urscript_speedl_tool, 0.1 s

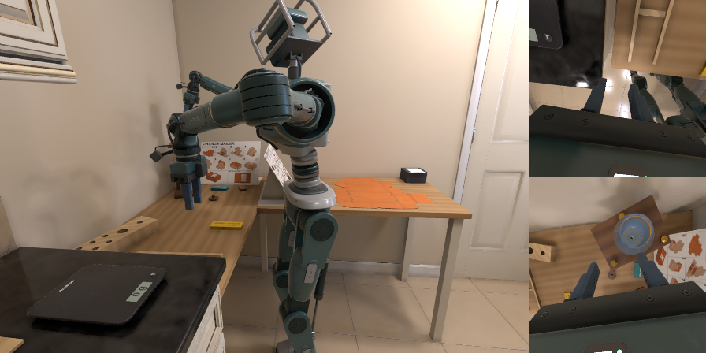R -434 71 1527, -35 94 2, 3 -1 100, 64. L -205 265 692, 1 100 0, 24 0 97, 37. Base. Camera 536, -1 28 96, 100 3 0

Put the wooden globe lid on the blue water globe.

speedl(in_tool([-0.180, -0.145, 0.061, 0.09, -0.40, -0.34]), a=5) # right
rq_move(113) # right
speedl(in_tool([0.000, 0.000, 0.000, 0.00, 0.00, 0.00]), a=5) # left
rq_move(170) # left
set_base([0.000, 0.000, 0.00])
